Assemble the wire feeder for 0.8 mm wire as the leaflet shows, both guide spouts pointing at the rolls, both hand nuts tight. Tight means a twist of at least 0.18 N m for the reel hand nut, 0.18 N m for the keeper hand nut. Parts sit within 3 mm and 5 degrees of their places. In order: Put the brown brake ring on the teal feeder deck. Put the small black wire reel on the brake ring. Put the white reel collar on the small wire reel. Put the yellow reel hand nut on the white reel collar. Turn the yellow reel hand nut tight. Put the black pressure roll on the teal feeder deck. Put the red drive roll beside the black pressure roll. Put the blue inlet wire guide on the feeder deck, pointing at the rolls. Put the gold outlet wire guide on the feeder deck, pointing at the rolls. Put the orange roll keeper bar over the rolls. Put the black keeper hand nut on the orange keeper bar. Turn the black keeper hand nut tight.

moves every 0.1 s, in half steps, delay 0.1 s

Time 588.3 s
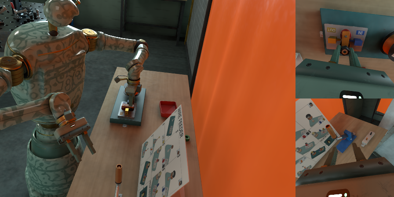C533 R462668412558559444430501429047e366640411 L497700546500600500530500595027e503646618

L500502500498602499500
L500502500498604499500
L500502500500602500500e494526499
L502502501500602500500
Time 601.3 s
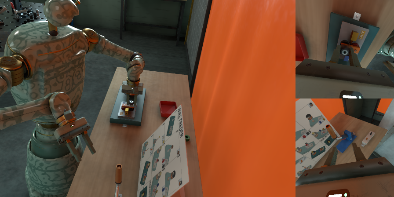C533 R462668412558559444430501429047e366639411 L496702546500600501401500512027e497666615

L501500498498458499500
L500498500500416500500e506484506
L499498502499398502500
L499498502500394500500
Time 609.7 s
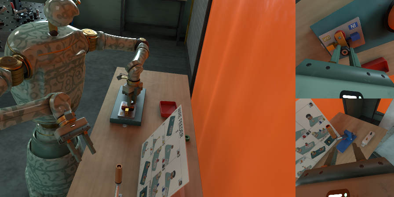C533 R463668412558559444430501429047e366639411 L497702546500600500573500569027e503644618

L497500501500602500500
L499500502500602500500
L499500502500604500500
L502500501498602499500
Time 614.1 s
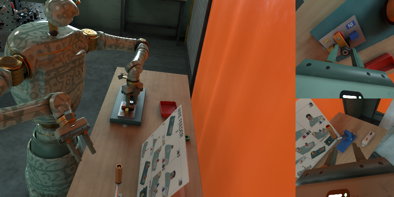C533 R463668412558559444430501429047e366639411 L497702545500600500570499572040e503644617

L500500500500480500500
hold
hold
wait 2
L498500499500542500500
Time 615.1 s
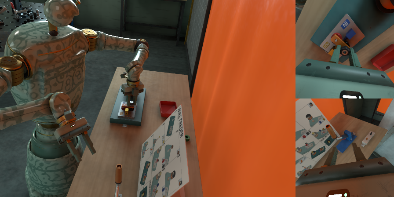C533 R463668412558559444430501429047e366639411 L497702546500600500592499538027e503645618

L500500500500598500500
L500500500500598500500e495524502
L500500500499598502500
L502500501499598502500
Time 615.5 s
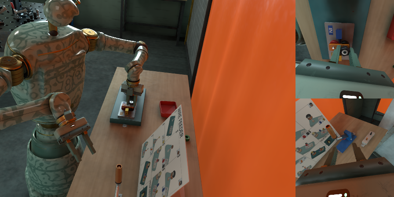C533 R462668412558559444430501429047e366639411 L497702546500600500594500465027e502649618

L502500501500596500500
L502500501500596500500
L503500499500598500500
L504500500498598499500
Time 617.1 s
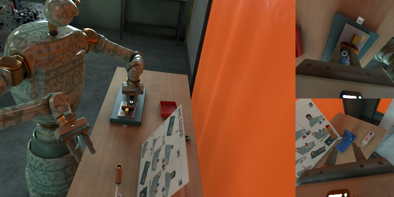C533 R462668411558559444430501429047e366639411 L496702545500600500400500494027e498664616

hold
hold
hold
L504500502500502500513
hold
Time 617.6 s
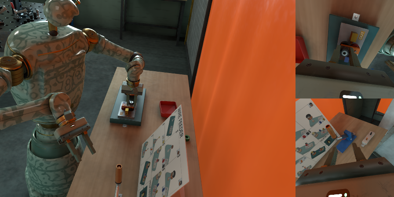C533 R462668412558559444430501429047e366639411 L496702545500600500400500507027e497666616

hold
hold
L499486502
L499466502
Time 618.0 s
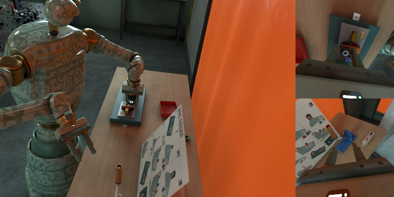C533 R463668412558559444430501429047e366639411 L497703545500600500400500508040e497666616

L489444508500500500516
L474428518
L459426530500500500523
L445438538
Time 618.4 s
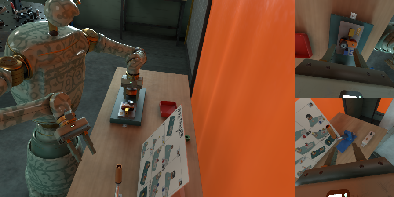C533 R463668412558559444430501429047e366639411 L495691547500600500400500508056e500656617

L445456538502500501511
L459470530
L474484518
L487494507
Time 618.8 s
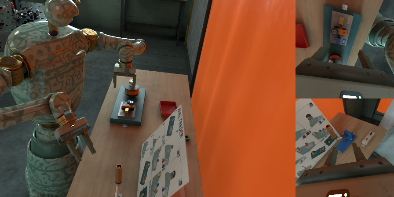C533 R462668412558559444430501429047e366639411 L484681555501600500400501508090e501646622

L496498503
hold
hold
hold
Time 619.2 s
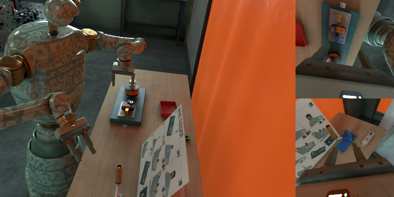C533 R463668412558559444430501429047e366639411 L483680556500600500400500508090e501645623

hold
hold
hold
hold
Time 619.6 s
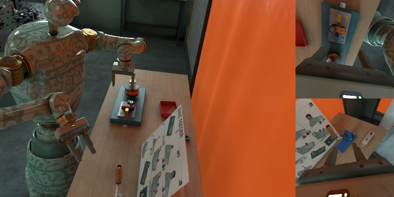C533 R463668412558559444430501429047e366639411 L483680556500600500400500508090e501645623

hold
hold
hold
hold
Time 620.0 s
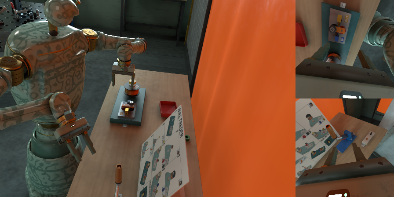C533 R463668412558559444430501429047e366639411 L483680556500600500400500508090e501645623

done
